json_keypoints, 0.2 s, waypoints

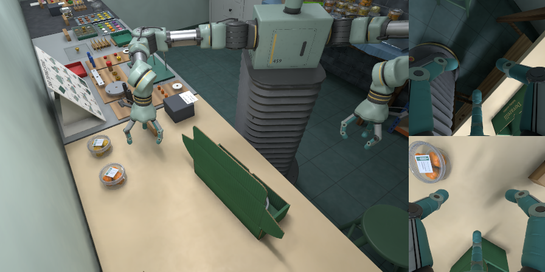R 381 -582 138, 12 -14 -98, -61 77 -19, 101, tips 0 -58 147, 50 29 147, -51 30 147. L 446 192 164, 19 -4 -98, 97 13 19, 70, tips 0 43 145, 37 -21 145, -37 -21 145. Base. Camera 1039 -350 805, -70 0 -72, 1 100 -2
{"right": {"points": [367.4, -565.1, 256.1, 418.3, -629.0, 149.4, 344.5, -535.6, 127.0], "thumb": [0.0, -58.4, 146.8], "index": [50.5, 29.4, 147.1], "middle": [-50.8, 29.7, 146.9]}, "left": {"points": [422.9, 197.7, 282.1, 490.1, 198.4, 172.9, 402.4, 186.5, 156.1], "thumb": [0.0, 43.2, 145.4], "index": [37.3, -21.3, 145.1], "middle": [-37.4, -21.4, 145.3]}, "base": [0.0, 0.0, 0.000]}

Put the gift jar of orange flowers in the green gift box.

{"right": {"points": [411.5, -621.9, 245.5, 465.9, -686.8, 140.9, 389.6, -595.4, 115.4], "thumb": [0.0, -58.6, 146.7], "index": [50.7, 29.7, 147.1], "middle": [-50.5, 29.4, 146.8]}, "left": {"points": [423.1, 197.9, 282.0, 490.3, 198.5, 172.9, 402.6, 186.6, 156.0], "thumb": [0.0, 43.2, 145.3], "index": [37.4, -21.2, 145.1], "middle": [-37.5, -21.3, 145.2]}, "base": [-0.1, -0.1, 0.000]}
